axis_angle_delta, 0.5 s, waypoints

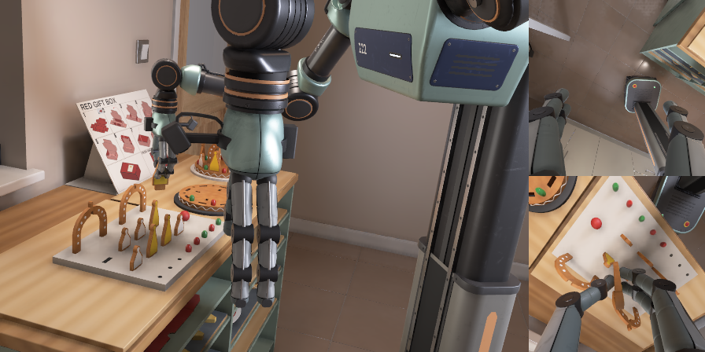R 454 -438 184, 1 2 -100, -34 94 1, 3, tips 0 -10 145, 12 10 146, -12 10 146. L 387 344 343, 0 0 -100, 0 -100 0, 126, tips 0 75 145, 12 -74 147, -12 -74 147. Base. Camera 478 825 573, -21 -93 -29, -98 19 10

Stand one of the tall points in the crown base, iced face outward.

right position: -9.3 -14.3 -1.5; rotation: 0.04 0.01 -1.00 31.1; gripper: 0.0; thumb: 0.0 1.1 -0.5; index: 0.0 -0.9 -0.3; middle: 0.0 -0.9 -0.3
left position: 0.0 0.0 0.0; rotation: 0.80 0.60 -0.02 0.1
base: 0.0 0.0 0.0
